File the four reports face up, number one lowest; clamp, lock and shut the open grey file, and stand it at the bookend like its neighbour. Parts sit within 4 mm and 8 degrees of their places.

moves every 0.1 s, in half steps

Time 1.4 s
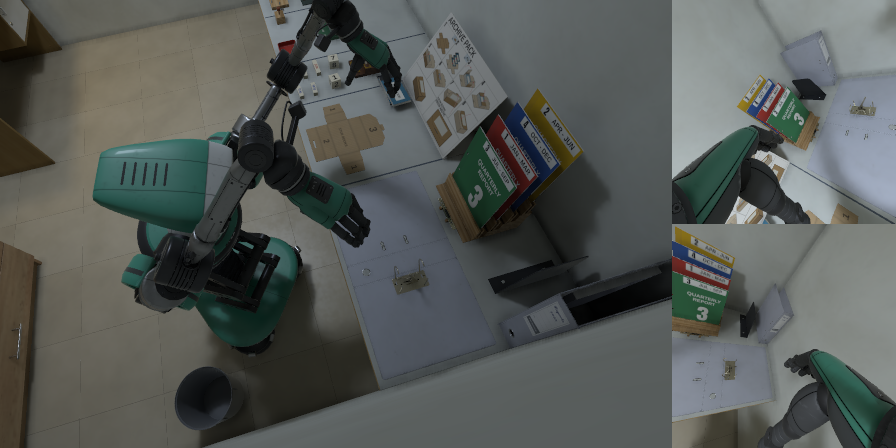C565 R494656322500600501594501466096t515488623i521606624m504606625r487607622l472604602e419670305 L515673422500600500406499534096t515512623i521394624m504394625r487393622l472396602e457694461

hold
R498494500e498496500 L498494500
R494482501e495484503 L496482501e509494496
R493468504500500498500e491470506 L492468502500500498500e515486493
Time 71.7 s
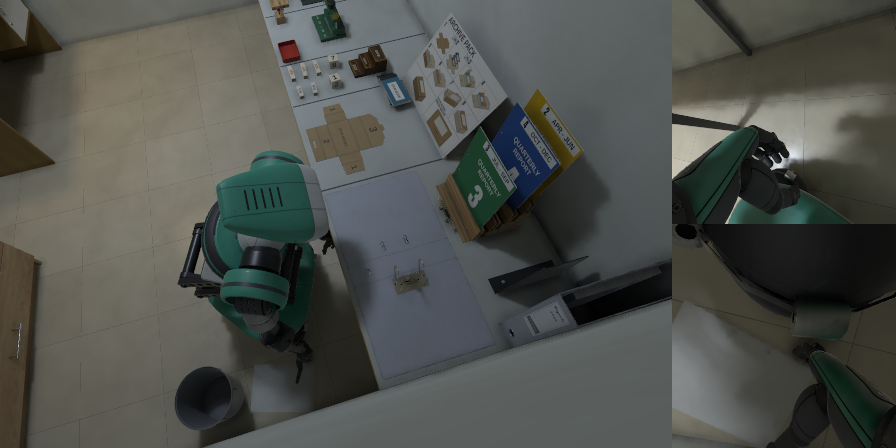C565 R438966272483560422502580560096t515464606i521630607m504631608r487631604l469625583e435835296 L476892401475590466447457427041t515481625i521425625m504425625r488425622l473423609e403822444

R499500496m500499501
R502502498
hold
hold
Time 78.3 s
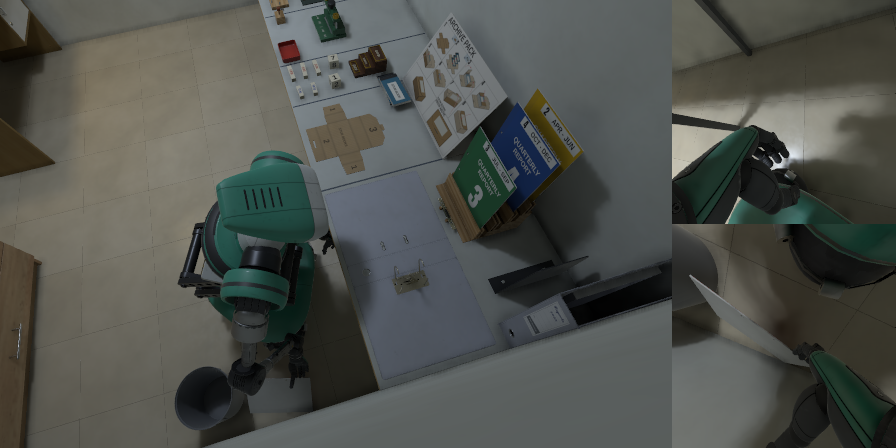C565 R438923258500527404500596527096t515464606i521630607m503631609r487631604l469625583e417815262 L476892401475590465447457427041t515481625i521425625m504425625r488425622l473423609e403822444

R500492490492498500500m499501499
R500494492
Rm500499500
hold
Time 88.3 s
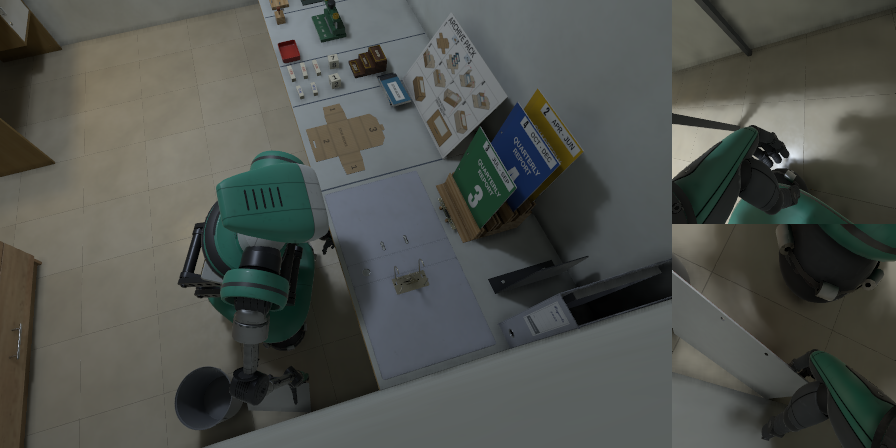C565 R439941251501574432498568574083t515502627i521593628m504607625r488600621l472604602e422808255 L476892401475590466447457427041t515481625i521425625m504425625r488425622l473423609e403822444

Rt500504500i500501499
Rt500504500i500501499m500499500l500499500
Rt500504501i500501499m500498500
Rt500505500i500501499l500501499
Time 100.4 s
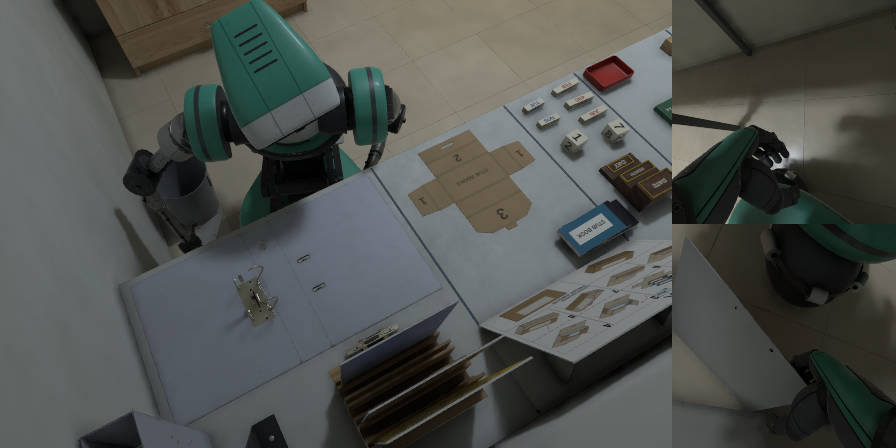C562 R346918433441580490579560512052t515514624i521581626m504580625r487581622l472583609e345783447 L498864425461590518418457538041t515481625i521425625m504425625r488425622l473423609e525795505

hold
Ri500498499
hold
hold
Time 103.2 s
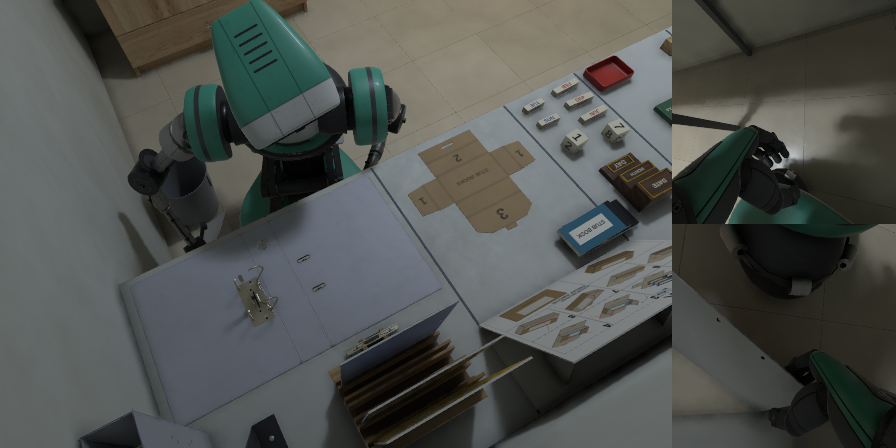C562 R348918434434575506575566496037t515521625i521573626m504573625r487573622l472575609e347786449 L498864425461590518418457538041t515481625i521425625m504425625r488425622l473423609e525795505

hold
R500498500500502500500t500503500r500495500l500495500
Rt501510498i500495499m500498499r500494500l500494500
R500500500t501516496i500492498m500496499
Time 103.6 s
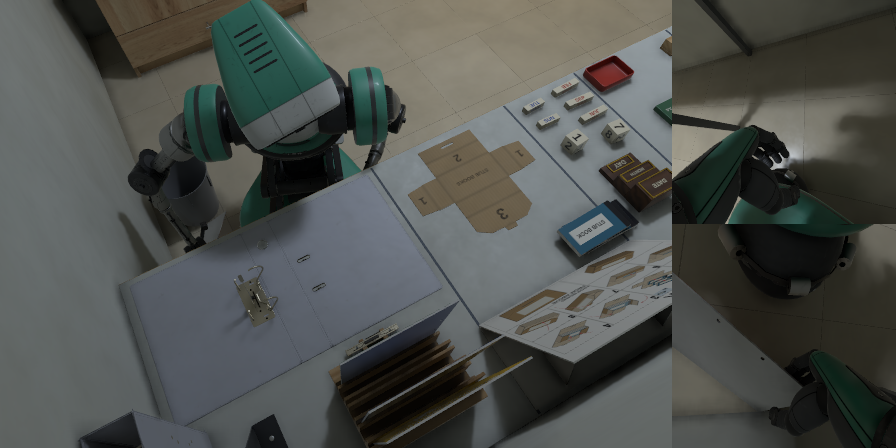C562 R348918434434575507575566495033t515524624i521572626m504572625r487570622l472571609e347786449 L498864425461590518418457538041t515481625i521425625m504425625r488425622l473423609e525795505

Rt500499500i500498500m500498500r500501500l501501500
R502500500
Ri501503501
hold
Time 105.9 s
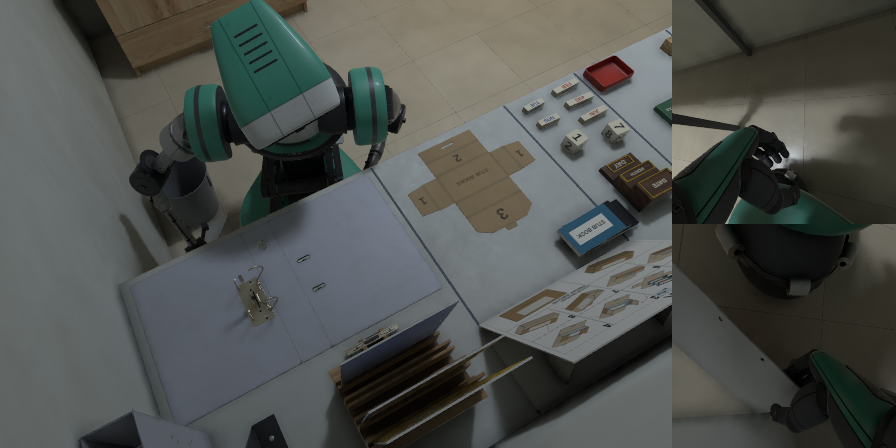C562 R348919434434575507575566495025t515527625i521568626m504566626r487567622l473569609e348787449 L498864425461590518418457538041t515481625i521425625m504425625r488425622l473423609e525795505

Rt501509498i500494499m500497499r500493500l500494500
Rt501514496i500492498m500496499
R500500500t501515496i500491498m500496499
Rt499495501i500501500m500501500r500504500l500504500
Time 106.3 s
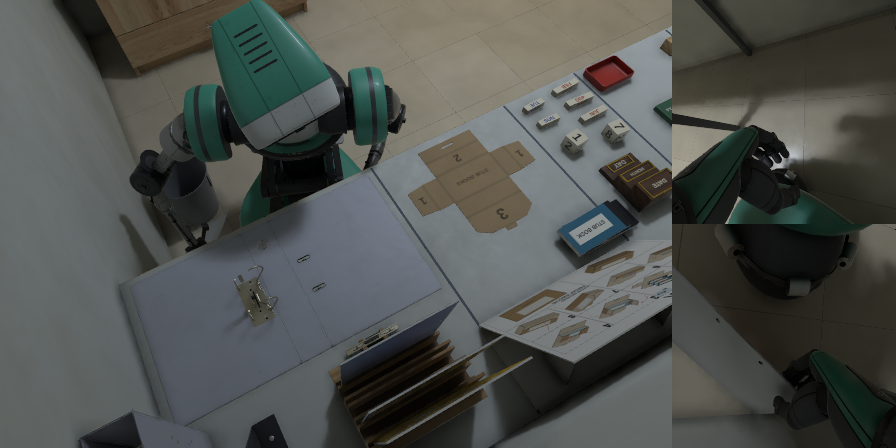C562 R349919434434575507575566495007t516539621i521561624m504562624r487560622l473563609e348787449 L498864425461590518418457538041t515481625i521425625m504425625r488425622l473423609e525795505

Rt499490503i500504501m500502501
R500500500t499490503i500504501m500502501r500501500l500501500
Rt500502500i500498500m500499500r500495500l500494500
R500500500t501510497i500493498m500497499
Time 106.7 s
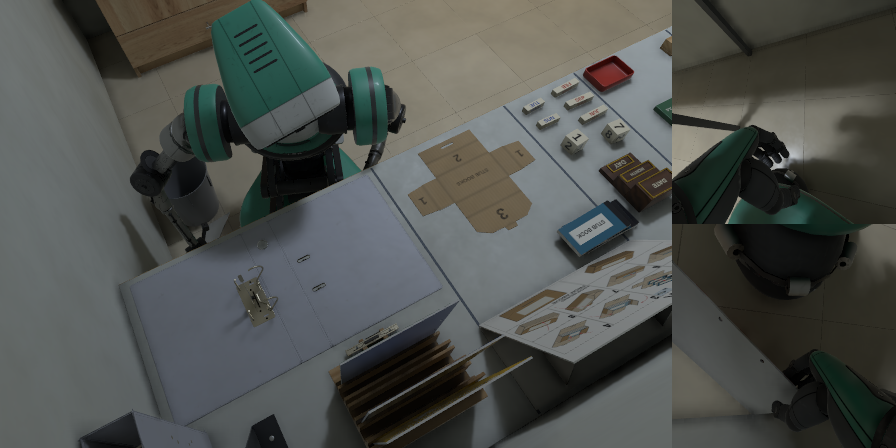C562 R349919434434575507575566495018t515531624i521564625m504564625r487562622l472564610e348787449 L498864425461590518418457538041t515481625i521425625m504425625r488425622l473423609e525795505

R502500500t502514496i500491498m500496499
Rt500496501i500500501m500500501r500503499l500504500
R500500500m500501501
R500500500i500504501m500500501r500502500l500503500
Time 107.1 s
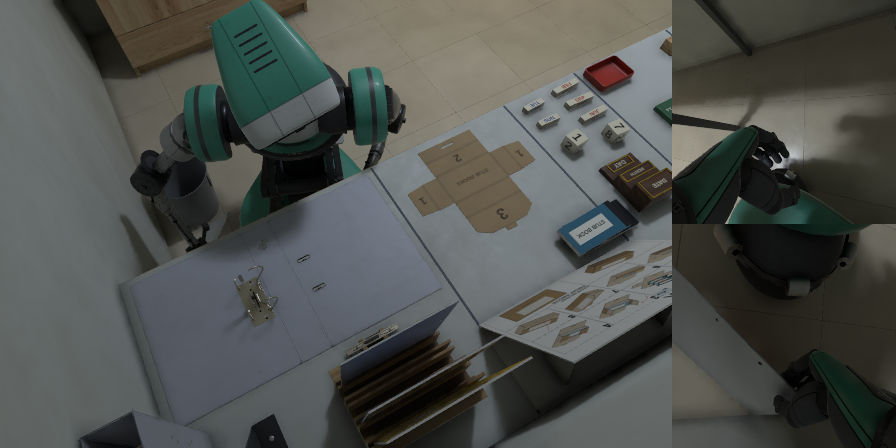C562 R349919434434575507575566495012t515535623i521561626m504562625r487561621l472564610e348787449 L498864425461590518418457538041t515481625i521425625m504425625r488425622l473423609e525795505

Rt500497501i500499500
R500500500
Rt500501500
R500500500
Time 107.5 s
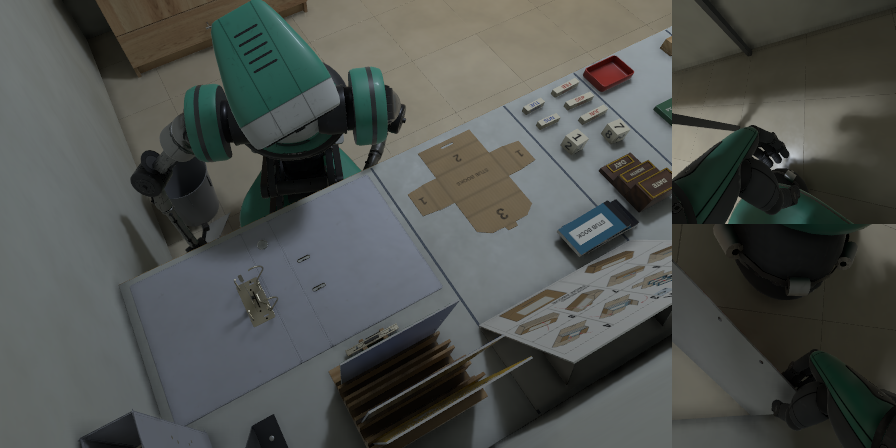C562 R349920434434575507575566495014t515532624i521562626m504561626r487561622l472564610e349787449 L498864425461590518418457538041t515481625i521425625m504425625r488425622l473423609e525795505

Ri500498499
R502500500
hold
R500500500
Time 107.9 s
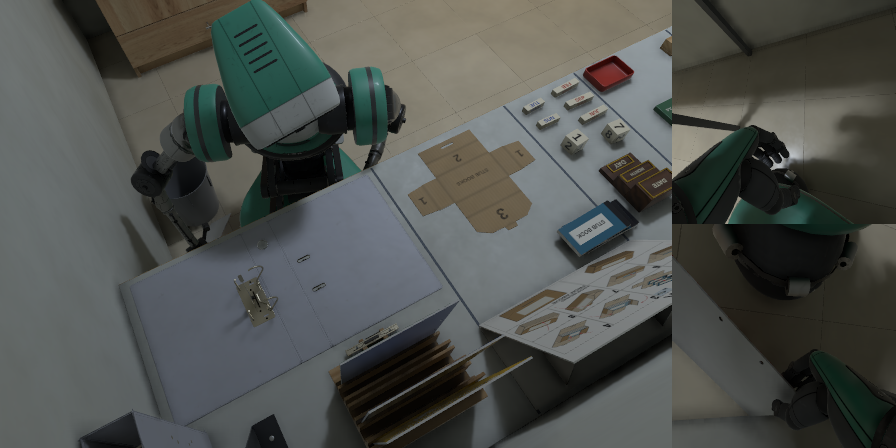C562 R349920434434575507575566495013t515533624i521560625m504561626r487561622l472564610e349788449 L498864425461590518418457538041t515481625i521425625m504425625r488425622l473423609e525795505

Ri499499500
hold
Rt500502500i499500500m500497500r500497500l500496500
R500500500t500504500i500501500m500494500r500494500l500494500
Rt500504500l500494500
Rt500504500m500494500r500494500l500494500
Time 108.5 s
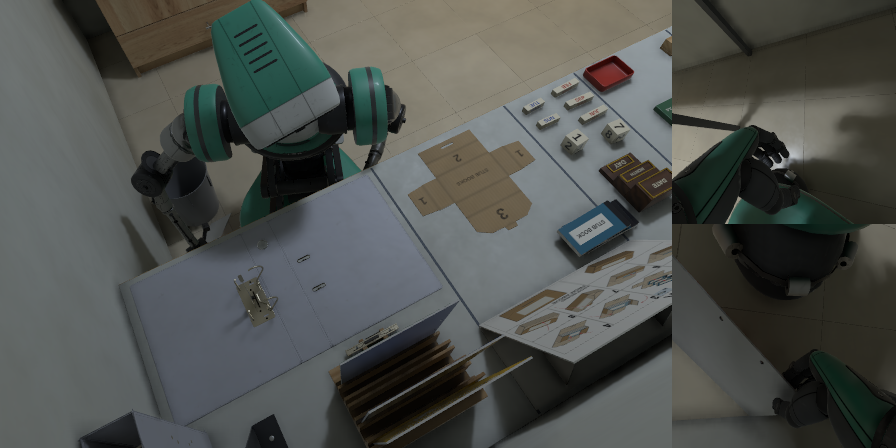C562 R349920434434575507575566495009t515536624i520561625m504557626r487556622l472559610e349788449 L498864425461590518418457538041t515481625i521425625m504425625r488425622l473423609e525795505

Rt500504500m500500499r500494500l501494500
Rt500504500
Rt500504500
Rt500504500m500501500
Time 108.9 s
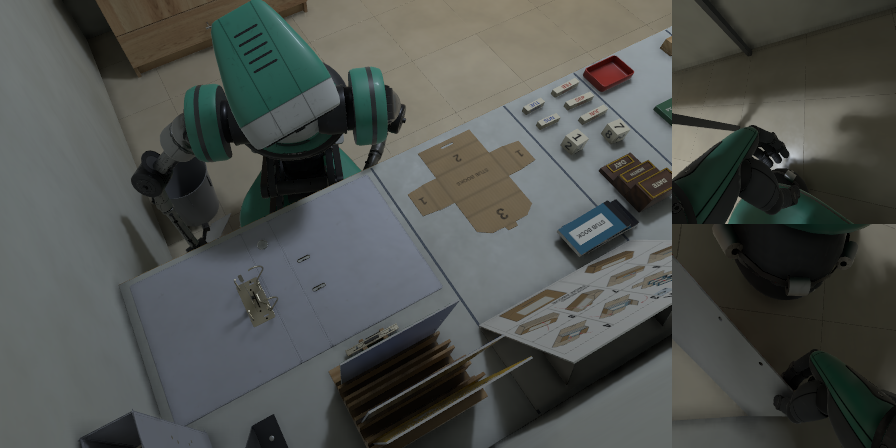C562 R349920434434575507575566495004t515540624i521561625m504557625r487552622l473553610e349788449 L498864425461590518418457538041t515481625i521425625m504425625r488425622l473423609e525795505

Rt501508497i500495498m500498499r500502499l500502500
Rt503527486i500484494m500492496
Rt507542472i499475489m501487494
R502500500t507543468i499474487m501485492r502492496
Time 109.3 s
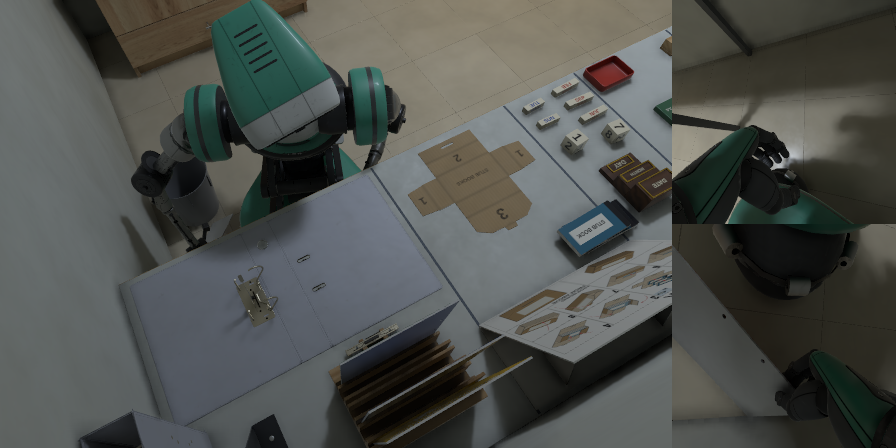C562 R349920434434575507575566495000t516546622i521559624m504556624r487554622l473555610e349788449 L498864425461590518418457538041t515481625i521425625m504425625r488425622l473423609e525795505

Rt506540470
hold
hold
Rt506539471
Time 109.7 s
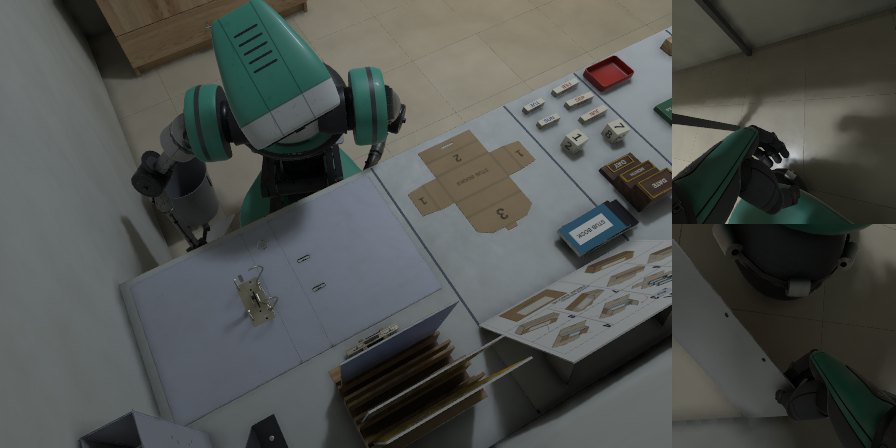C562 R350920434434575507575566495000t517547622i520559624m504556624r488553621l473555610e349788449 L498864425461590518418457538041t515481625i521425625m504425625r488425622l473423609e525795505

hold
hold
R500500500
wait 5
R502496500498498498500
R508492498t505538472i499473486m501484492
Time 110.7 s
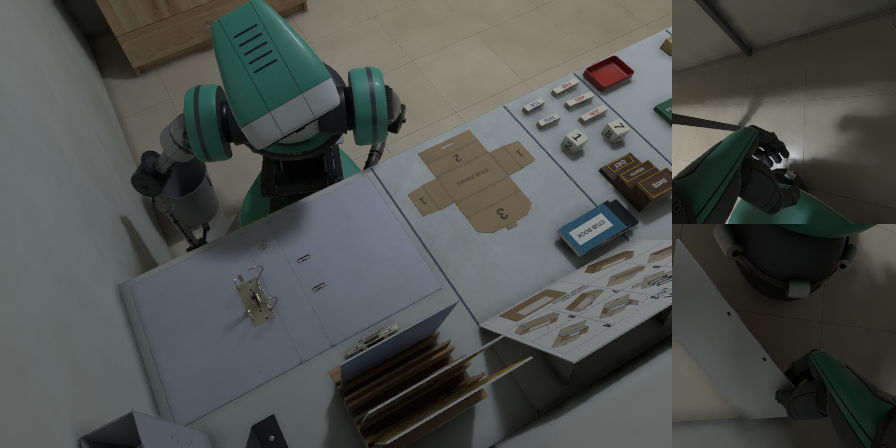C562 R350920434435576506576565496000t517547622i520559624m504556624r488553621l473555610e349788449 L498864425461590518418457538041t515481625i521425625m504425625r488425622l473423609e525795505

R512488498498496496500
R514486498498494492500
R516484498498494490500
R518484496498494492500r500495498
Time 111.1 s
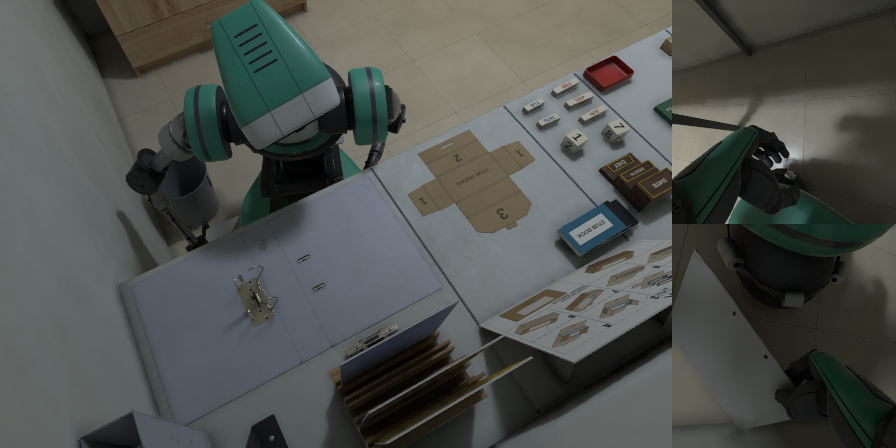C562 R353917433439579503579561498000t517547622i521559625m504555624r488551621l473555610e346785449 L498864425461590518418457538041t515481625i521425625m504425625r488425622l473423609e525795505

R518484496500494492500
R516484498500492490500
R516478496498492488500
R516474496496492486500t504538473r501497499
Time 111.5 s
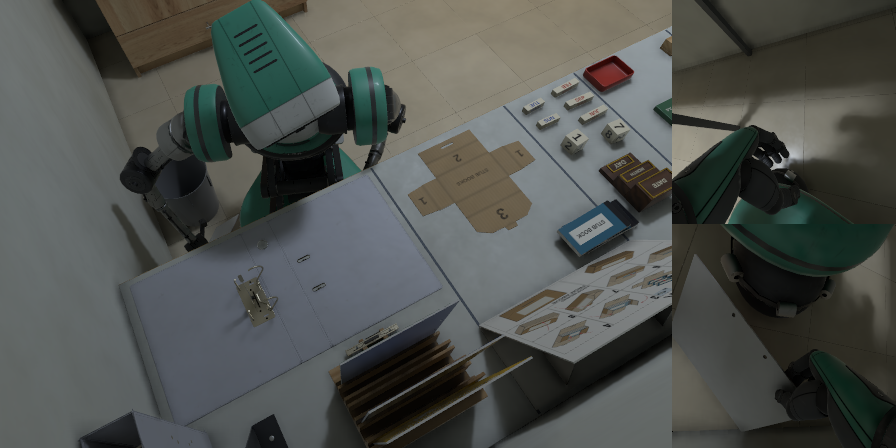C562 R357913432445584499584555502000t517547622i521559625m504555624r488551621l473555610e343781448 L498864425461590518418457538041t515481625i521425625m504425625r488425622l473423609e525795505

R514470496496490484500
R514466496498488484500
R514466494498488484500
R514468494498490484500
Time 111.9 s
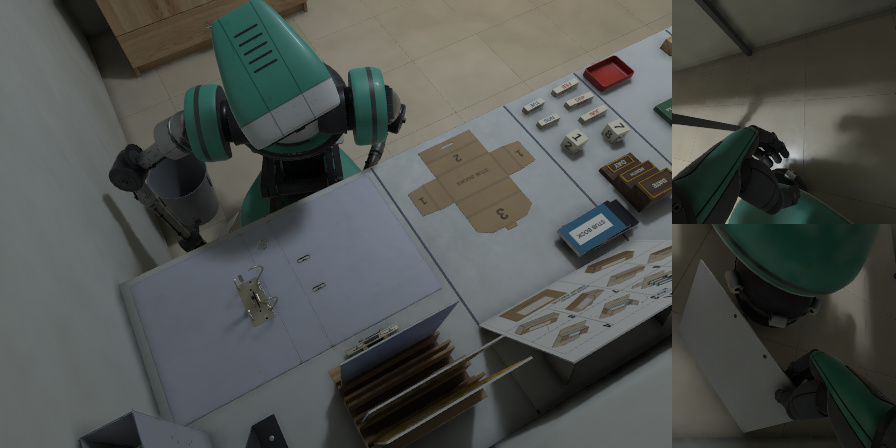C562 R361907431456590492589544509000t518547622i521559625m504554624r488550621l473555610e339774446 L498864425461590518418457538041t515481625i521425625m504425625r488425622l473423609e525795505

R512474496498492486500t503538473i498471485m501486492r500499500
R508480496500494490500
R504488498
Rt502538473r499502500
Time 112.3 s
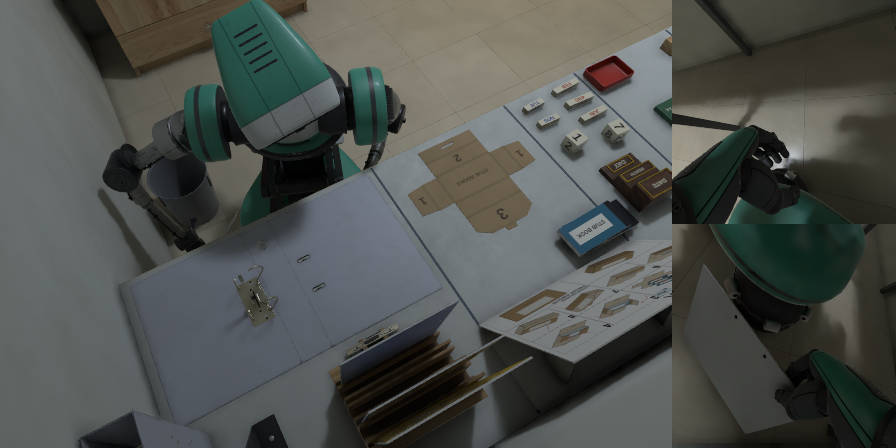C562 R362903430462592490591539511000t518547622i521560625m505554624r488550621l473555610e337770443 L498864425461590518418457538041t515481625i521425625m504425625r488425622l473423609e525795505

hold
Ri498471484r500500499
Rr501496498
B494503500
B485509500
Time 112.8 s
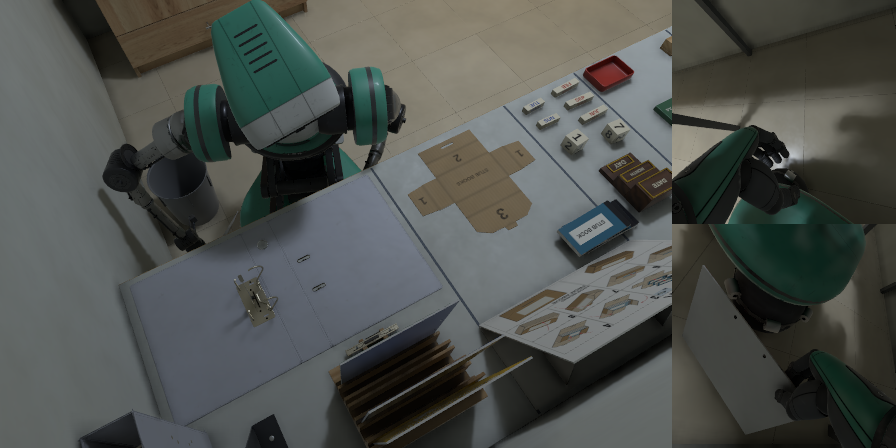C562 R363904430462592490591539512000t518547622i521559625m505554624r488550620l473555610e337770443 L498865426461590518418457538041t515481625i521425625m504425625r488425622l473423609e525795506

B474516500
Rt501537474 B464522500
B456527500
B450531500
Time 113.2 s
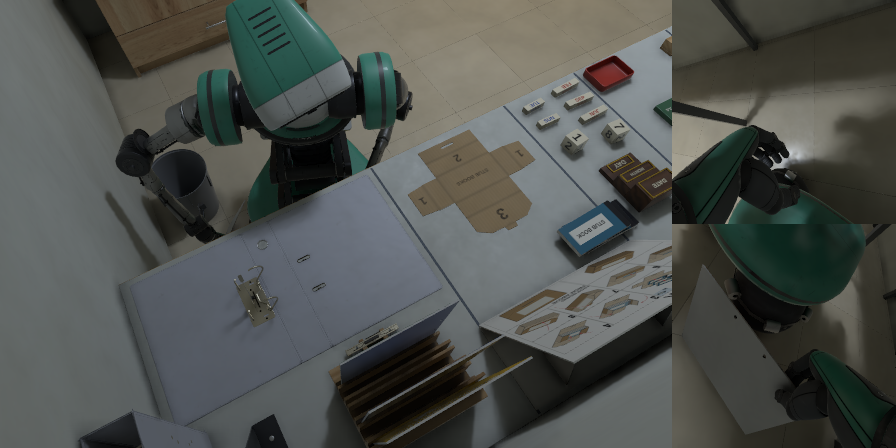C562 R370904445462592490591539512000t518547622i521559625m505554624r488549620l473555610e344770458 L505864441461590518418457538041t515481625i521425625m504425625r488425622l473423609e533795521

B447533500
B445534500
B446534499
B448532499
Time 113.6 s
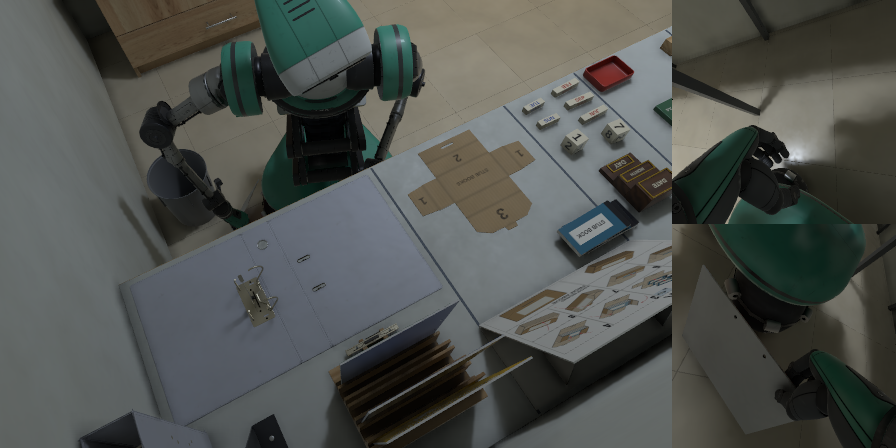C562 R382903470462592490591539511000t518547622i521559625m505554624r488549620l473555610e356770483 L517864466461590518418457538041t515481625i521425625m504425625r488425622l473423609e545795546

B454528500
B461524500
Rt500537474i498470483r500497499 B470519500
B480512500
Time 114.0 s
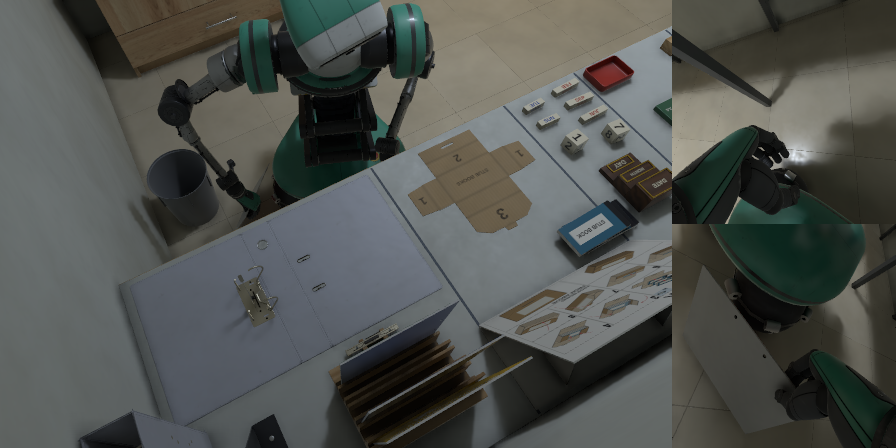C562 R391903488462592490591539511000t518547622i521559625m505554624r488549620l473555610e365770501 L526864484461590517418457538041t515481625i521425625m504425625r488425622l473423609e554795564

B490505500
Rt500537475r501500500
hold
hold
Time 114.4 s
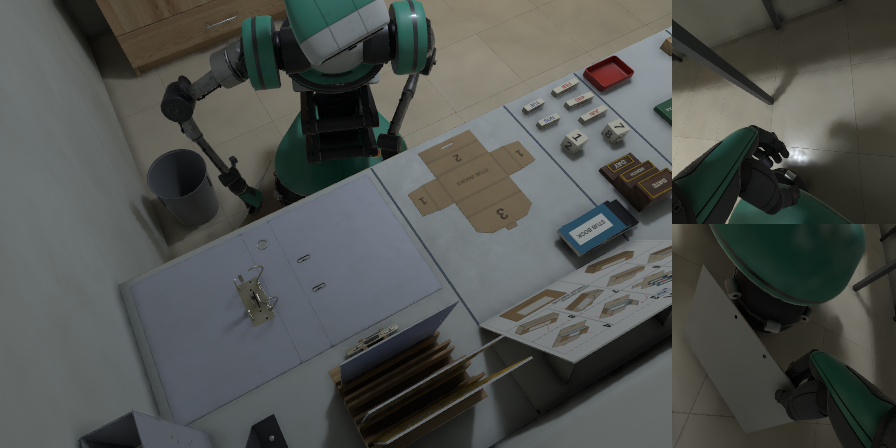C562 R392904491462592490591539511000t517546622i521559625m505554624r488550620l473555610e366770504 L527864486461590518418457538041t515481625i521425625m504425625r488425622l473423609e555795566

Rt499536475r500497498
hold
hold
R496490494500500498500
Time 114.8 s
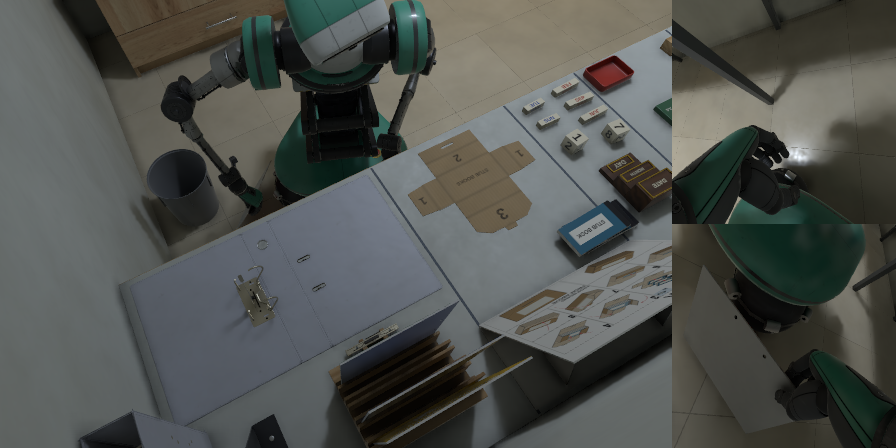C562 R392903491462592490591539511000t517546622i521559625m505554624r488549619l473555610e366770504 L527864486461590518418457538041t515481625i521425625m504425625r488425622l473423609e555795566

R490480488500500496500
R482468480498500494500
R478462476498500494500
R478458472498500492500
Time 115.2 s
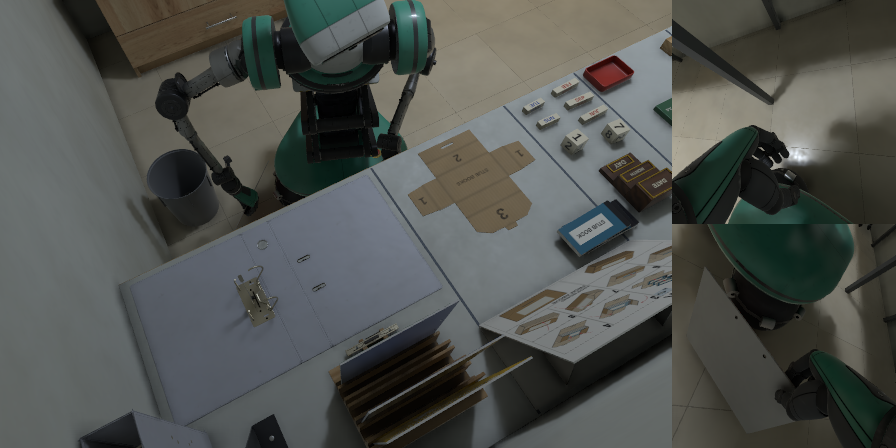C562 R389898487466593489593535511000t517546622i521559625m505554624r488549619l473555610e364764502 L527864486461590518418457538041t515481625i521425625m504425625r488425622l473423609e555795566

R478458474498500492500
R478458474498500492500
R478458474498500492500
R482466478500500492500
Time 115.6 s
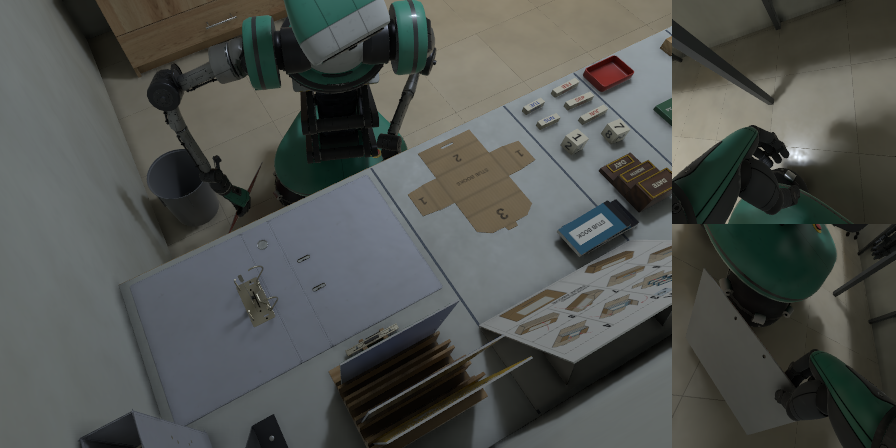C562 R384889481472595487595530510000t517546622i521559625m505554624r488549619l473555610e361757504 L527864486461590518418457538041t515481625i521425625m504425625r488425622l473423609e555795566

R486476484500500494500
R492488492
R498494498
R500498500
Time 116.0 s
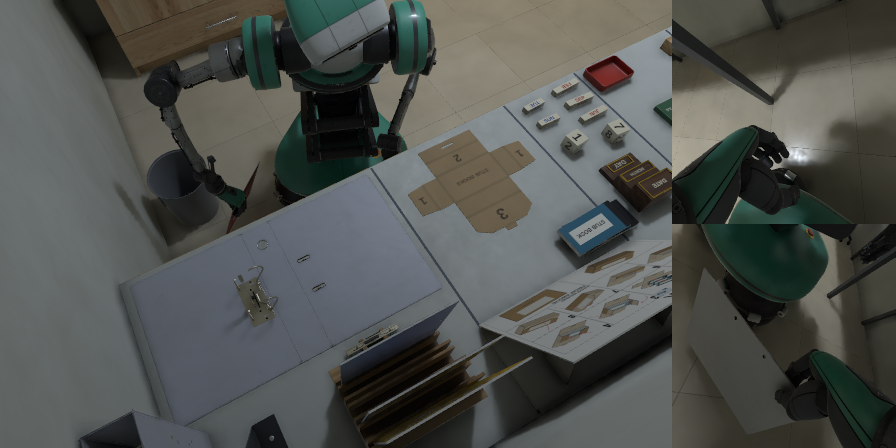C562 R383886479474596486596527510000t517546622i521559625m505554624r488549619l473555610e360754505 L527864486461590518418457538041t515481625i521425625m504425625r488425622l473423609e555795566

hold
hold
R500492498500500500500 L500494498
R500484496e500488508 L500484498e500488500
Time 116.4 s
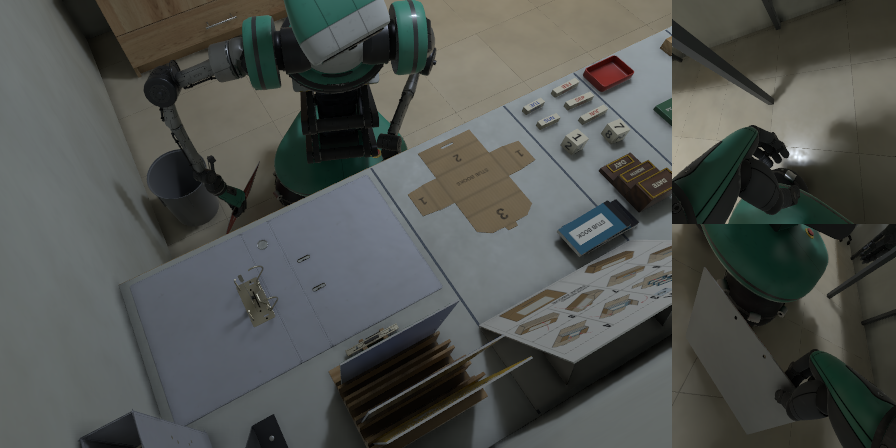C562 R383885479474596486596527510000t517546622i521559625m505554624r488549619l473555610e360754505 L527864486461590518418457538041t515481625i521425625m504425625r488425622l473423609e555795566

R500474496e502480516 L500474498498500500500e500476500
R500464498498500500500e504474522 L500464498e498464502
R500460500e504468524 L500460500e496460502
R500450498e502460524 L500452498e496456502
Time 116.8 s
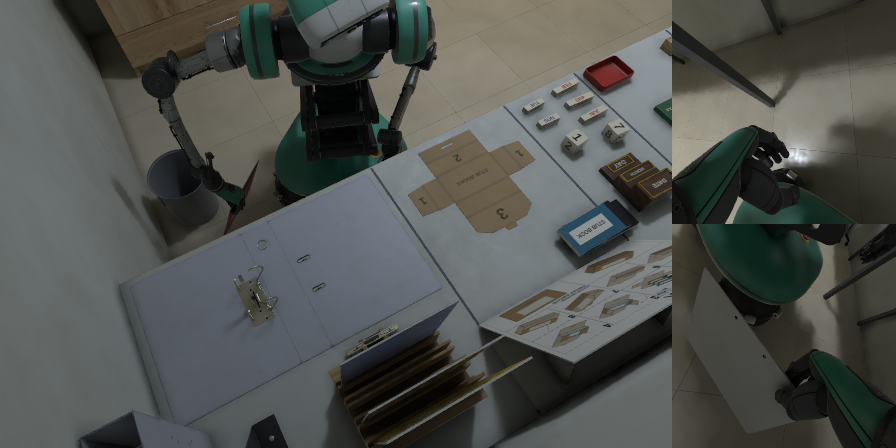C562 R383878477474595485596527509000t517546622i521559625m505554624r488549619l473555610e361748509 L527856485461591517418458538041t515481625i521425625m504425625r488425622l473423609e554789567

R500446500e502456524 L500446500500500500500e498454502
R500444500i498469482m500487493r501497498e502456522 L502446500e498454504
R500452500e504462522 L502452500e498454502
R500458500e506468520 L500458500500500500500e498456500
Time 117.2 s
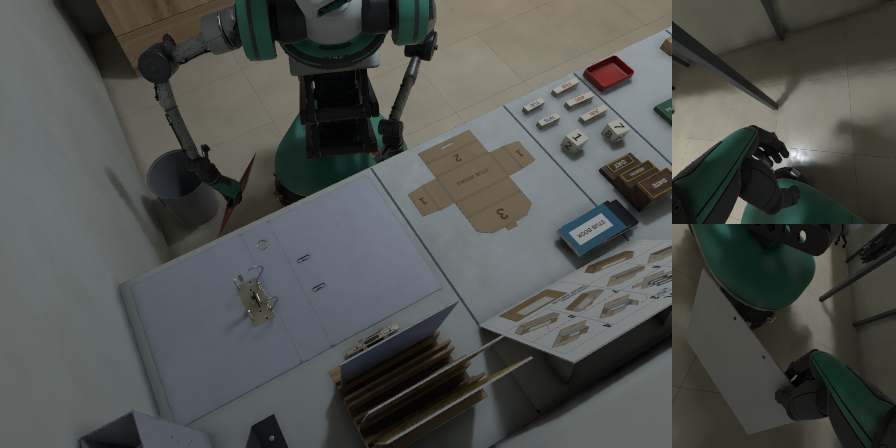C562 R383867477474595485596527509000t517546622i521559625m501553623r489549619l473555610e361739513 L527845485461591516418458538041t515481625i521425625m504425625r488425622l473423609e554779567

R500458500i498469482m504487492r500498499e506466520 L500458500e498456502
R500456500500500500500e504464520 L500458502e498456502
R500458502e506466518 L500460500e498456500
R500456502e506466518 L500458500e498456500
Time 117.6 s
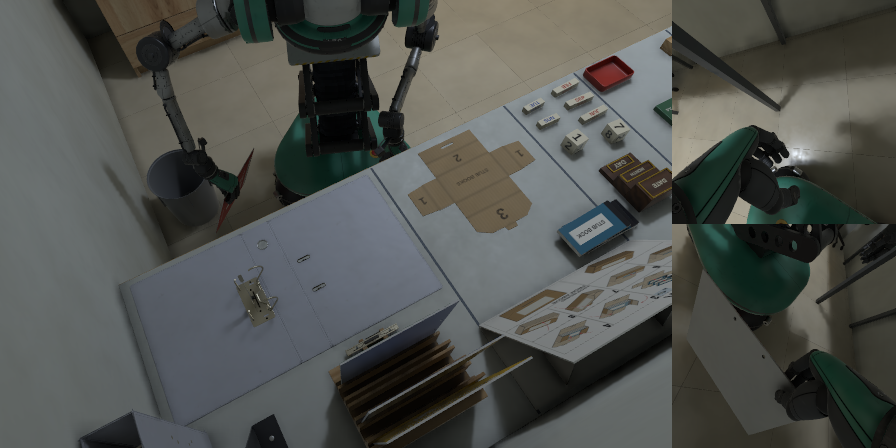C562 R383858477475595485596527509000t517546622i521559625m503553623r488549619l473555610e362732518 L527836485461591516418458538041t515481625i521425625m504425625r488425622l473423609e553770567

R500458500t499537475m502487493e508468518 L500458500e496456500
R500458502e508468518 L500458502e496456502
R500458500e508468516 L500460502e498456500
R500456502e506466516 L500458502e498456500
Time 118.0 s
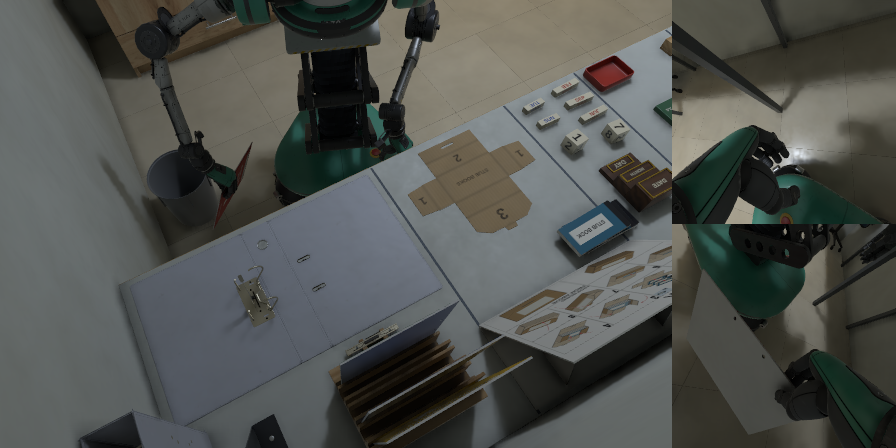C562 R383849477475595485596527509000t517546622i521559625m504553624r488549619l473555610e364725521 L527827485461591516418458538041t515481625i521425625m504425625r488425622l473423609e553760567

R500458500e508468516 L500458500e498458500
R500456502e506466514 L500458500e496458500
R500460502e508468514 L500460500e498458500
R500458500e508468514 L500460502e498458500
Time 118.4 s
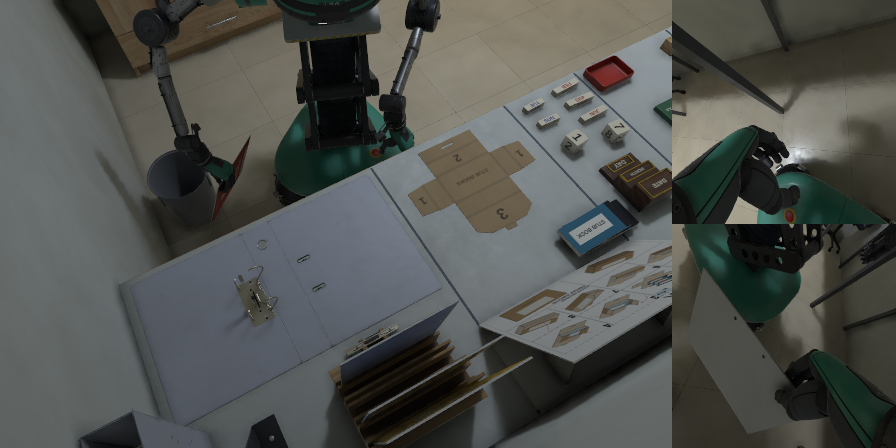C562 R383840477475595485596527509000t517546622i521559625m504553624r488549619l473555610e365718525 L527818485461591516418458538041t515481625i521425625m504425625r488425622l473423609e552751567

R500458502502500500500e508468514 L500460502e498458500
R500458502e508468512 L500458502e496458500
R500460502e508468512 L500460502e498458498
R502460502e508468512 L500460500e498458498
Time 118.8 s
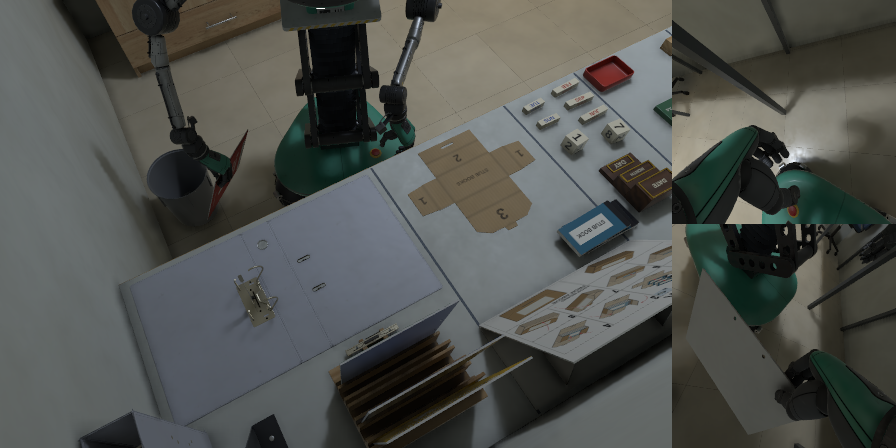C562 R383832478475596485596527509000t517546622i521559625m504553624r488549619l473555610e367711528 L527810486461591516418458538041t515481625i521425625m504425625r488425622l473423609e552742568

R500456502e508466514 L500458500502500500500e498458498
R500456502e508468514 L500458502e496458498
R500458502502500500500e510470512 L500460502e498458500
R498462502e510472512 L502464502e498458500
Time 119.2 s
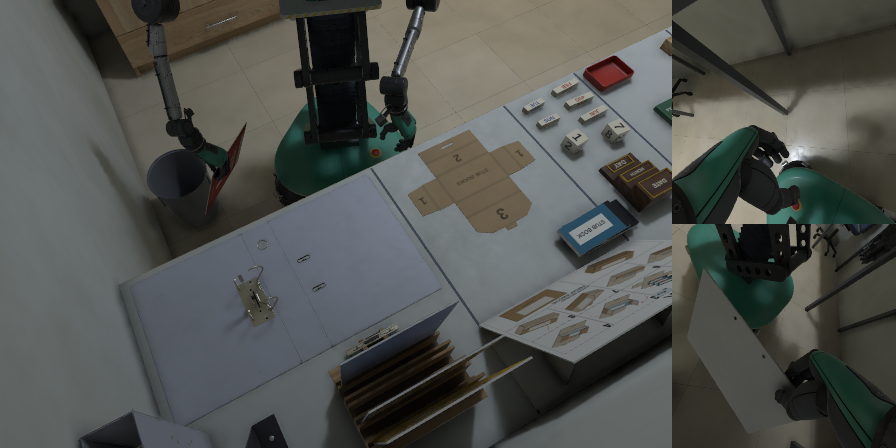C562 R383823478475596485596527510000t517546622i521559625m504553624r488549619l473555610e369705530 L527801486461590517418457538041t515481625i521425625m504425625r488425622l473423609e551733568

R500466502e514476510 L502468500e498458500
R500474502502500502500e516482510 L500474502e498462498
R500482502e514490508 L500482502e498476498
R502492504502500500500m501488493e506500506
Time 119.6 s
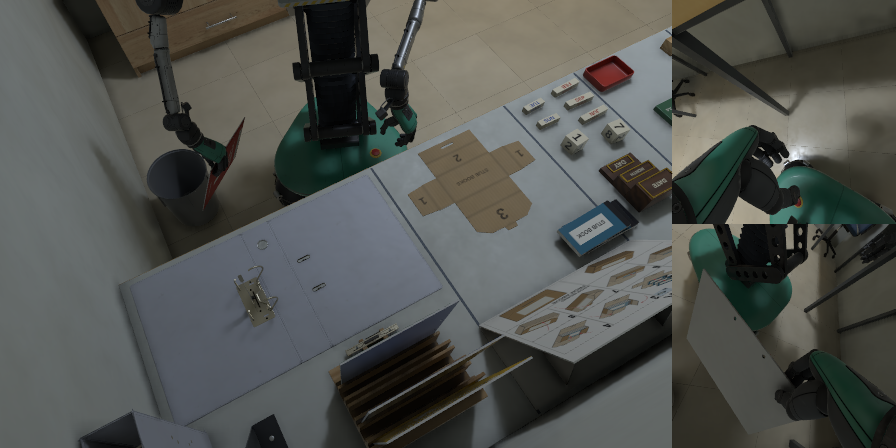C562 R383817479474596486596527510000t517546622i521559625m504553624r488549619l473555610e372701533 L527796486461590517418457538041t515481625i521425625m504425625r488425622l473423609e551725568

L500498500
hold
hold
hold
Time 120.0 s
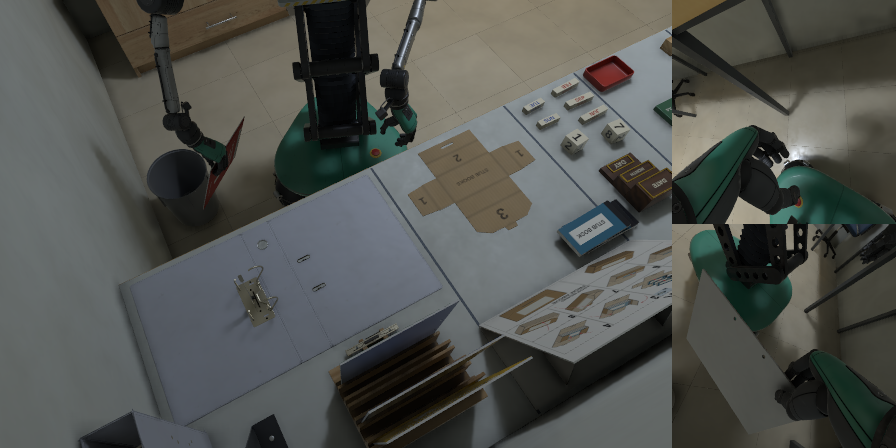C562 R383817479474596486596527510000t517546622i521559625m503553624r488549619l473555610e372701533 L527796486461590517418457538041t515481625i521425625m504425625r488425622l473423609e551725568

R502480486498504496500
R504462470496510494500
R506442452494514490500
R508428440490518486500
